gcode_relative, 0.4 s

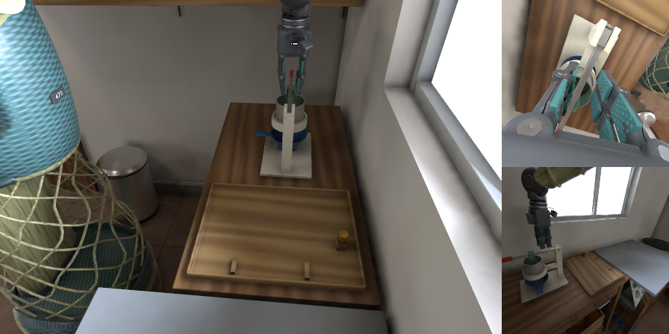R 814 86 256, 0 1 -100, -99 -12 0, 29. Base. Camera 812 -774 655, -10 78 -62, 99 11 -2

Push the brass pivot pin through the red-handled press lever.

G91 G1 X12.7 Y-30.4 Z29.7 A0.1 B0.2 C30.4 S34.1
